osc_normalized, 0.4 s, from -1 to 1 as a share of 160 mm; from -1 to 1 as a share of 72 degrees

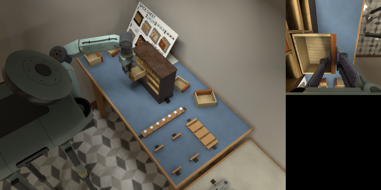R 609 143 180, 0 0 -100, -100 1 0, 12. Base. Camera 98 -714 1339, 34 47 -82, 81 -59 0

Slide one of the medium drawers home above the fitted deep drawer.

[0.065, 0.002, -0.002, 0.000, 0.003, 0.000, 0.99, 0.000, 0.000, 0.000]
